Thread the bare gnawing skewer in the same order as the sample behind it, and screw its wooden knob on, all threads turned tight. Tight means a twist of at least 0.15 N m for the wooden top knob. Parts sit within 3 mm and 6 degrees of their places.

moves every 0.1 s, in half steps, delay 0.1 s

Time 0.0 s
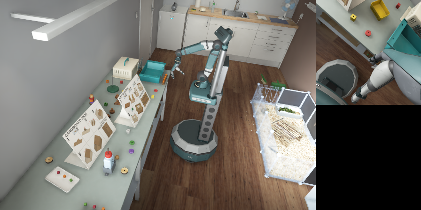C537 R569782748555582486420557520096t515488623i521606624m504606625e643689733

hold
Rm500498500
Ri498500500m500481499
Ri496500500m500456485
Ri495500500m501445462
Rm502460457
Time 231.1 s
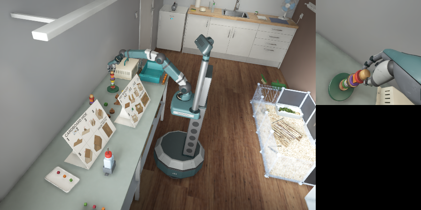C537 R405774732500600500405500531008t505530625i526563626m507544570e518715699

Rt513512496i493488495
Rt512513496i495487496
Ri496486496
Rt503500500i496500500
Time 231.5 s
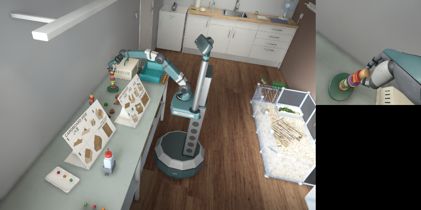C537 R405774732500600500405500531013t514527625i517566626m507544570e518715699

Rt501497500i498503500
Rt500495499i499504499
Rt498497499i503503499
Rt492499500i509500500
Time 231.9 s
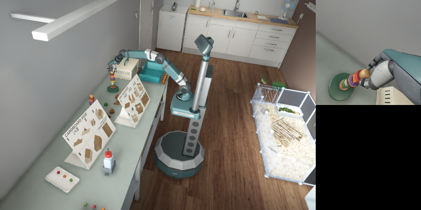C537 R405774731500600500405500531019t514523624i516570625m507544570e518715699

Rt486504500i514496500
Rt484508500i514492500
Rt490509500i508492500
Rt500511500i500490499
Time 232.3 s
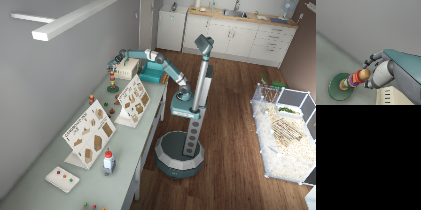C537 R405774732500600500405500531010t497529625i532564625m507544570e518715699

Rt509514499i494487497
Rt512514498i493486496
Rt512508499i493490497
Rt512507499
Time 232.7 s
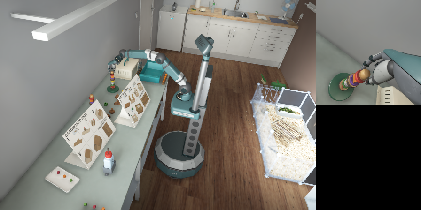C537 R405774732500600500405500531003t500534624i530560625m507544570e518715699

Rt513508499i493490496
Rt513509498i493490496
Rt514510497i493489495
Rt514511496i493489495
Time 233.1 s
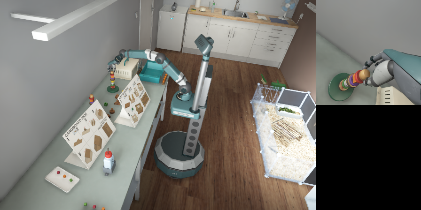C537 R405774732500600500405500531009t506530625i524564626m507544570e518715699

Ri494487495
Rt511514496i495487496
hold
Rt503499500i498502500
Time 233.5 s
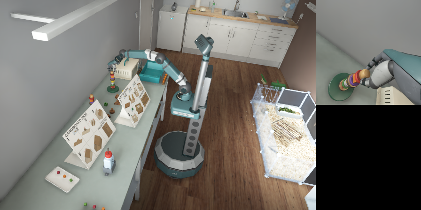C537 R405774732500600500405500531013t515527625i516566625m507544570e518715699

Rt500496500i499504500
Rt499496499i501504499
R500500500t494498499i506502499
Rt487502500i512498500
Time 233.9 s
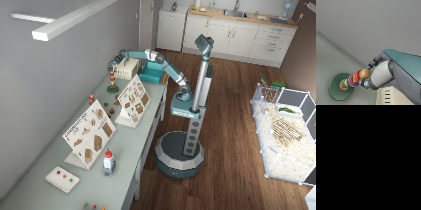C537 R405774731500600500405500531019t513523624i517570625m507544570e518715699

Rt484506500i515494501
Rt488508500i511492500
Rt497510500i504491499
Rt506512499i496488497
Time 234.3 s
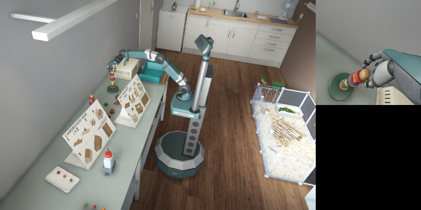C537 R405774731500600500405500531008t498531625i532562625m507544570e518715699

Rt511514498i492486496
Rt512508499i493489497
Ri494490497
Rt512508499i494490496
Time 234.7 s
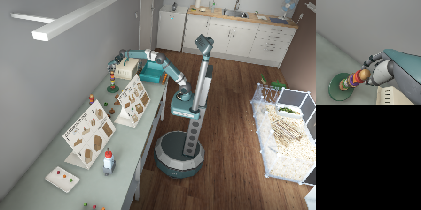C537 R405774732500600500405500531005t502533625i529561625m507544570e518715699

Rt512509498i493490496
Rt513510497i492490495
Rt513511497i492489496
Rt513512496i493488496
